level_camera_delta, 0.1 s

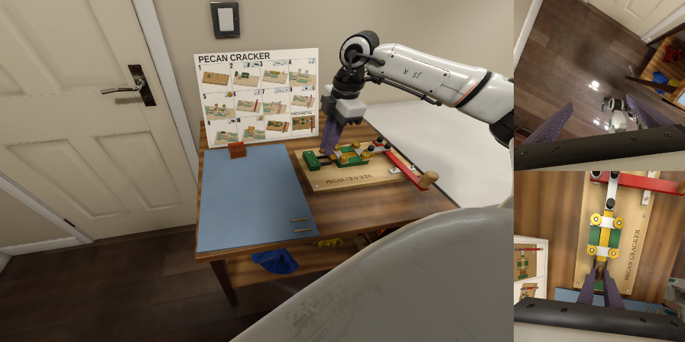R 211 369 455, 0 100 0, 18 0 -98, 17. L -440 255 -12, 0 100 0, 66 0 76, 128. Base. Head -29 46. Camera 445, 0 72 70, 100 0 0

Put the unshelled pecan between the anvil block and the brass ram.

R499506500500500500490 L500500500 B500500500
